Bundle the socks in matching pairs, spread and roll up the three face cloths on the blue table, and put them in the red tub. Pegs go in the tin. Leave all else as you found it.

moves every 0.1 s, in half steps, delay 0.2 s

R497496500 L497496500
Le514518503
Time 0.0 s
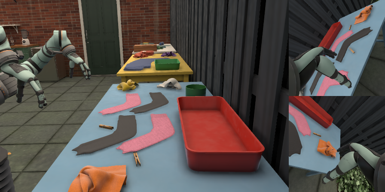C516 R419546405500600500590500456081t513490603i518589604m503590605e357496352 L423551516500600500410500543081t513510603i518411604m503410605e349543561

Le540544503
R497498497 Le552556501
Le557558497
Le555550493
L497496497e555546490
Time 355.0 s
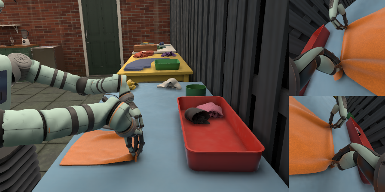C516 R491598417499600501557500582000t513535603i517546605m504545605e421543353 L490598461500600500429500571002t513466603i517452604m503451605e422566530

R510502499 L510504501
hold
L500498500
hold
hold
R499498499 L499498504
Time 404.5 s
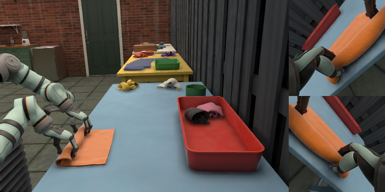C516 R432600423502600500600498495019t513524604i518555605m503556605e389579355 L434601464502600500400502505017t513477603i517449604m503447605e396583534

Ri500499500
Rm500499500
Rt500502500 Lt500499500i500501500m500502500
R499496499499502504500t501506499i500496499m500497500 L499496499500500503500t500494499i500504499m500503500
R500496500500502508500t501507499i500495499 L500496500501500507500t501493499i500505499m500503500
R500496500500500514500t500507499m500497500 L501494501501500513500t500493499m500503500
R500494500500500520500t500505499i500497499m500497499 L501494501501500518500i500504499m500503499
R503492500500500523500t500504499i500497499 L503494500501500524500t500494499i500504499m500503499
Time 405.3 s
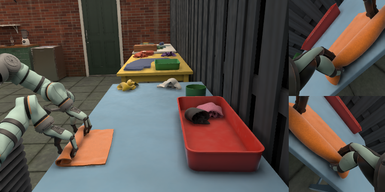C516 R432600423498600500600502495012t513528604i518551605m503552605e390578356 L434600464498600500400498505012t513475604i517451604m503450605e397582533

R504492499501500527500t500504499m500497500 L504492499501500527500i500504499m500504499
R504492499501500530500m500498500 L504492499501500530500
R506492500501500530500i500497500 L506490500501500530500t500495499i500503500
R508490500501500530500t500505499m500498500 L507488501501500530500t500496499i500502500m500502500
R510490499501500530500 L508490500501500530500t500497499
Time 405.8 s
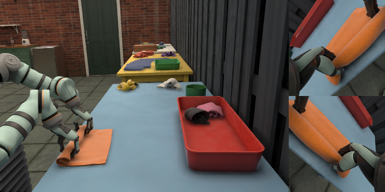C516 R433599422476597500597524495008t513529604i518550604m503550605e394573357 L435599464476597501403476505009t513474604i518453604m503452605e402577531

R511490500501500530500t500504499 L508490500501500530500
R511490500501500530500t500503499i500499500e520482520 L508490500501500530500t500498500i500501500e518480482
R511492500501502530500t500502499 L508492500501500530500
R513492499503502528500 L510494499500500528500t500498500
R513492499503500528500t499501500i499500500 L511494500500500528500
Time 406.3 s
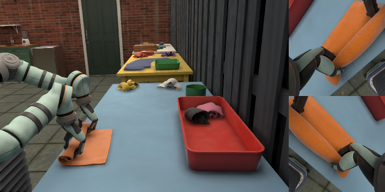C516 R435597422449586501586551495008t513528604i518549605m503548605e401566360 L437597464449586503414449504010t513475604i518453605m503452605e408569529

R513494499501500530500 L510494499501500530500
R514496500501500530500m500501500 L511494500501500530500
R514496500501500527500 L511496500500500528500e518470476
R511496500501500524500i501500500 L508496500501500524500m500501500
R507498499501500518500t500501500m500499500 L508496500501500518500
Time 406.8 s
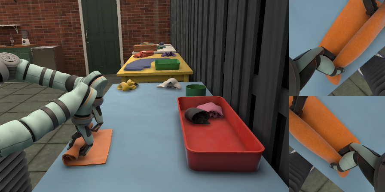C516 R439596422426568503567574496009t513527604i517549605m503548605e406559366 L439596464427568504432426503009t513475605i518453605m503453605e413562523

R504498499500500514500m500499500 L506496500500500514500
R504496499500500508500 L501498501500498508500
L500496500500500503500
R497498500500500500500
L497496500500500500500
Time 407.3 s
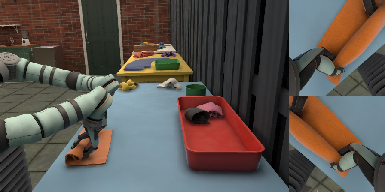C516 R441596422416554504554584496010t513527605i518550605m503549605e409556372 L441596464416554504446416502009t513475605i518454605m503453605e416557519

hold
hold
hold
R497492500 L497494500
R497490500500500497500t500500499i500501500m500502500 L496492501500500497500i500498500m500498500
R497492500t500495500i500507501m500508501 L496494501500500494500t500503499i500491500m500491500
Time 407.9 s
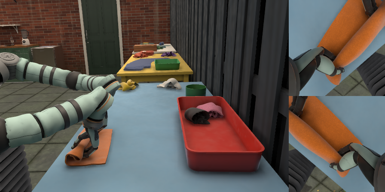C516 R441596422416554504554584497010t513527605i518550605m503549605e409556372 L442595464416553504447415503009t513475605i518454605m503453605e416556518

R496494499501500496500t500494500i500508500m500509500 Lt500504500i500489500m500489500
R496496501501500496500 L499496501500500497500
R497496500500500497500 L497496500500500494500
R497496500500500497500 L497496500t500501500
hold
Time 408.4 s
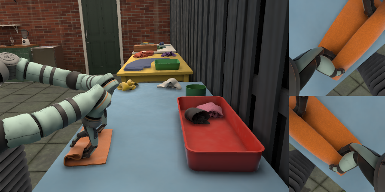C516 R441595422417556504556583497023t513522605i518557605m503557605e409556370 L441595464418556504444417503023t513478605i518443605m503443605e416556519

hold
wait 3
R504496499500500497500 L506496500
R513494499500500494500 L514494500499500496500
R524494499499500493500 L524492499500500492500
R530492499500500492500 L530492499500500489500
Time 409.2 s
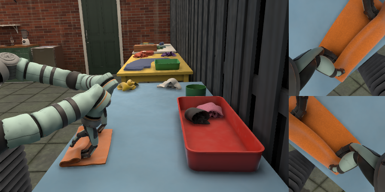C516 R442595422418558504558582497024t513521605i518558605m503558605e409556370 L442595464418557504443418503024t513479605i518442605m503442605e416556519

R533492498500500489500 L533492498500500489500
R533492498499500487500 L530492499499500490500
R525492497499500490500 L524492499500500492500e501506476
R516494499501500493500 L517494500500500492500e500506480
R506496500 L506496500
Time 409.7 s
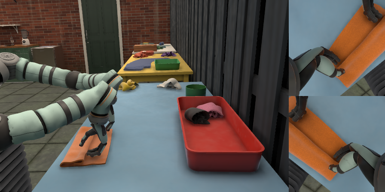C516 R451594422424565504565576497024t513521605i518558605m503558605e410554375 L452594463424565504435424503024t513479605i518442605m503442605e417556514

R500496500
R497496500499500499500 L497496500
R497496500
hold
Rt500497500i500502500m500502500 Lt500503500i500497500m500498500
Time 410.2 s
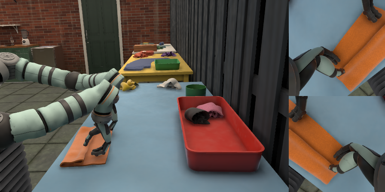C516 R453593422426567504567574497024t513521605i518558605m503558605e410554376 L454593463426567504433426503024t513479605i518442605m503442605e417556514

R494496500500500497500t500491500i500508500m500508500 L494496500500500497500t500509500i500492500m500492500
R494496500500500494500t500486500i500513500m500513500 L493496501500500494500t500514500i500487500m500487500
R492496500499500490500t500483500i500516500m500517500 L490496501499500490500t500517500i500484500m500483500
R489494500499500487500t500484500i500515500m500515500 L489496500499500487500t500516500i500485500m500485500
R487494501500500483500 L487494501499500484500m500490500
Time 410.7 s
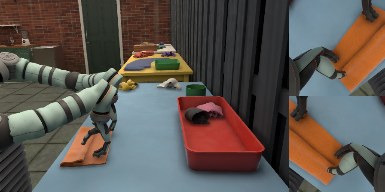C516 R453594421428569504569572496044t513511605i518568605m503568605e410555375 L453593463428569504431428503044t513489605i518432605m503432605e416556515

R486494500500500480500e487522482 L484494501499500482500
R484494501500500480500 L483494500500500480500
R484496501500500480500 L483494500500500480500
R486496500499500482500 L484496501500500480500
R486496500499500482500 L484496501500500480500
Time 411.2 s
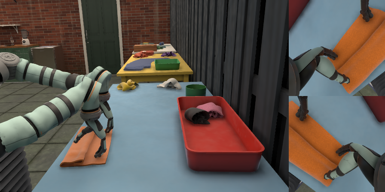C516 R450593422441581503581559496070t513498605i518580605m503580605e407559369 L450593463441580503420441504070t513502605i518420605m503420605e414560521

R484498501500500480500 L486496500497500480500e487524513
R483498500499500479500 L484498501497500480500e486528511
R483500500497500480500 L484500501500500480500
R486502500499500482500 L486502500500500480500
R486502500500500480500 L484504501500500480500
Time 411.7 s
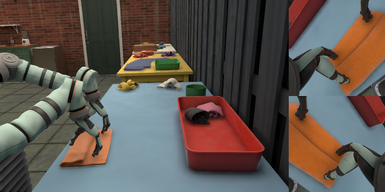C516 R447594422458591502591542495070t513498605i518580605m503580605e403563363 L447594463458591502409458505070t513502605i518420605m503420605e411565527

R484504501500500480500 L484504501500500480500
R484504501500500480500e483528494 L486504500499500482500
R486506500497500480500 L486506500499500482500
R486508500497500480500 L486508500499500479500
R487508501500500480500 L486508500499500479500
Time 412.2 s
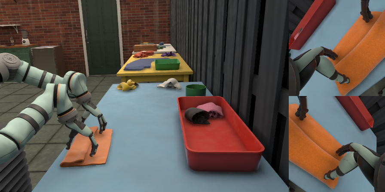C516 R444596422476597502597524495070t513498605i518580605m503580605e399569359 L444596464476597501403476505070t513502605i518420605m503420605e407570531

R487508501500500483500 L487506501500500483500
R489506500499500487500 L490506501500500486500
R493504499499500490500 L492506500500500489500
R494502500500500492500
L496500499500500497500
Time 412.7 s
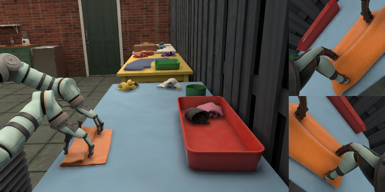C516 R442598422492600500600508495070t513498605i518580605m503580605e394574357 L442599464492600500400492505070t513502605i518420605m503420605e402576533

hold
hold
L499496501
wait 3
R494498500 L494496500
R492498500 L492496500
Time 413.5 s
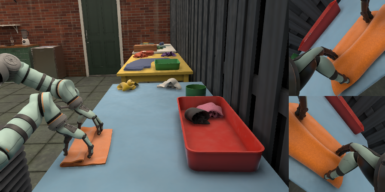C516 R442599422495600501600505495070t513498605i518580605m503580605e393575356 L442599464495600500400495505070t513502605i518420605m503420605e402577534

R487498501 L487498501
R484496501 L483498500
R482496501 L480496500e493510499
R479498501 L476496501
R476498501 L475496500
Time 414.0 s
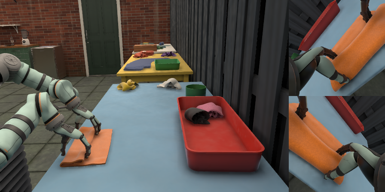C516 R439599422495600501600505495070t513498605i518580605m503580605e393576356 L439599464495600500400495505070t513502605i518420605m503420605e401577534

R476496501 L476498501
R479496501 L476498501
R479498501 L476496501
R476498501 L476496501
R476496501 L476496501
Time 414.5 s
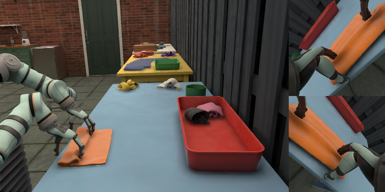C516 R433599422495600501600505495070t513498605i518580605m503580605e391576355 L433599464495600500400495505070t513502605i518420605m503419605e399579535

R480496503 L477496500
R484498501 L482496499
R489498500 L489498500
R490496501 L490498501
R493496501
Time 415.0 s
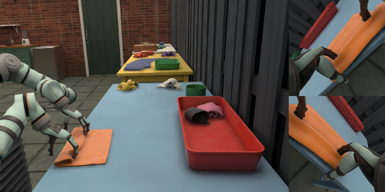C516 R428599423495600501600505495070t513498605i518580605m503580605e391577354 L428599464495600500400495505070t513502605i518420605m503419605e399579535

hold
hold
R499490499499500499500 L499490499500500497500
R501482499499500496500 L501482499501500496500
R507476499499500493500 L506474497501500493500
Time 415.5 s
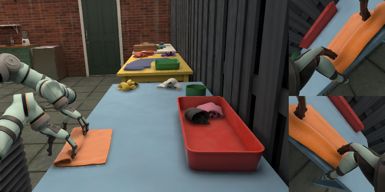C516 R428599423495600500600505495070t513498605i518580605m503580605e391577354 L427599465495600500400495505070t513502605i518420605m503419605e399579536

R511470500500500492500 L510470499500500492500
R521468504500500494500 L518470504
R533472510e517490517 L528472508
R541478513e517494523 L538478510
R545484511 L542484511
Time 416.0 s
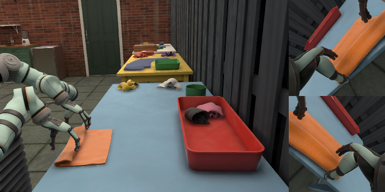C516 R432592423500600500600500495070t513498605i518580605m503580605e393574355 L431592465500600501400500505070t513502605i518420605m503419605e401576535

R548490506 L545490506
R548498500 L547498501
R548504497 L547504498
R547508496 L544508496
R535518496 L533518496
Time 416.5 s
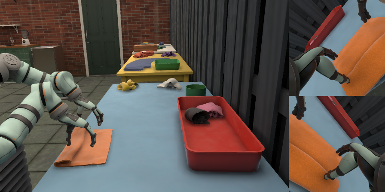C516 R447591425499600499600501495070t513498605i518580605m503580605e398572360 L445591466499600501400499505070t513502605i518420605m503419605e403574535

R521528499 L521528499
R510532499500500497500 L508532500
R501530499 L501528499499500496500
R497522500500500497500 L499522499
R497514500500500497500 L497516500500500497500
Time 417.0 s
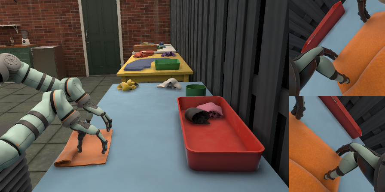C516 R454598424500600499600500495070t513498605i518580605m503580605e397574361 L451598466500600501400500505070t513502605i518420605m503419605e402576533

R497506500
hold
L499500501
hold
Ri499500500
R494500500m500501500 L496500501
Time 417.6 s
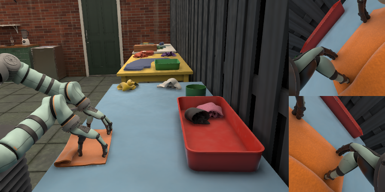C516 R453601424501600499600499495070t513498605i518580605m503580605e395575361 L451601466502600500400502505070t513502605i518420605m503419605e400578534

R490500501 L493500501
R484500501 L487500501
R479502501m501499501 L483500500t500500499
R475502500 L479500501
R472502500i500500501 L477502503
R470502501t501499499m500498500 L476502501
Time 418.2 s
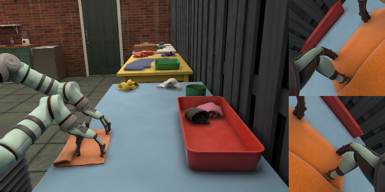C516 R451601424502600499600498495070t512499605i517581605m503582605e395576361 L449601466502600500400502505069t513501605i518420605m503419605e400578534

R469502503500500500500 L476500501t500502500m501501500
R467502502t500502500i500498500m500499500 L476502501
R469502500t500507501i500493500m500497500 L476502501t500502500
R470502501t500505501i500495500 L476502501500500500500t500502500m500502500
R470504501 L476502501
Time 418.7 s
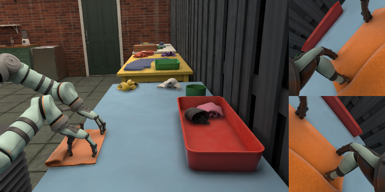C516 R443601425502600500600498495068t513501604i517581606m504582605e392579359 L443601467502600500400502505070t513501604i518419605m504419605e397580536

R473504501i500498500m500498500 L479502501
R476504501 L483502500t500503500m499501500
R482504501 L486502500
R486504500m500498500 L489502500
Rt500496500 Lt501502500
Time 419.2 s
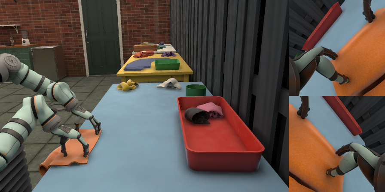C516 R437601425502600500600498495057t513508605i517576606m504579605e390581359 L439601467502600500400502505069t512501604i518419605m504419605e396582536

hold
Li499500501
Lm500501501
hold
Li500501500
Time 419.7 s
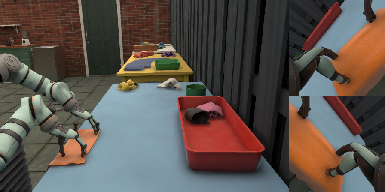C516 R436601425502600500600498495057t513508605i517576606m504578605e390581359 L438601467502600500400502505070t512502604i518419605m503419605e396582537

Rt500496499
Lt501496501i500499500m500501500
Lt501491501i500502501m500503500
Rt500498500m500498500 Lt501490501i500503501
Rt500499500i500498500 L497504500
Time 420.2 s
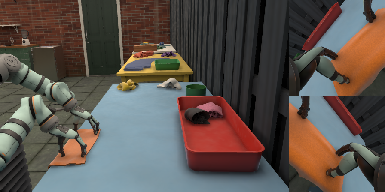C516 R436601425502600500600498495058t513507605i517576606m504578605e390581359 L438601467502600500400502505070t512502605i517419606m503419606e396582537

hold
R497504500 Lt500495501i500502500
Lt500497500i500501500m500501500
Lt500498500i500500499
hold
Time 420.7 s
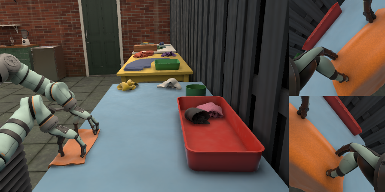C516 R435601425502600500600498495058t513506604i518575606m504577605e390581359 L437601467502600500400502505065t512498605i517421607m503421606e396582537

Lt500499500i500499500
hold
hold
Li500500499
Li500499499
